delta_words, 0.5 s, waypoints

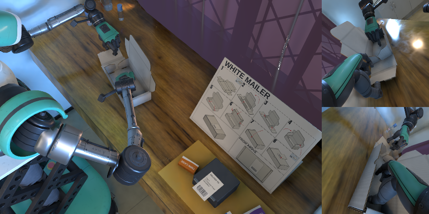R -140 1169 848, 22 97 13, -40 -3 92, 46, tips 8 1 123, 13 82 125, 6 44 73, -10 40 65, -21 40 58. L -226 1153 1051, 16 97 -18, -62 24 75, 29, tips 15 -16 107, 16 -77 107, 6 -44 74, -10 -40 66, -21 -39 60. Base. Camera 1185, 0 84 55, 100 0 0

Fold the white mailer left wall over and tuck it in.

R right 1 down 21 near 2 tipnear 1 tipleft 1 close 5t507506501i502503500m500500500r500501499l501500499 L right 10 up 12 near 16 tipnear 3 tipright 2 close 5t503496498i500500500m500500500r500500499l500500500 B500500499
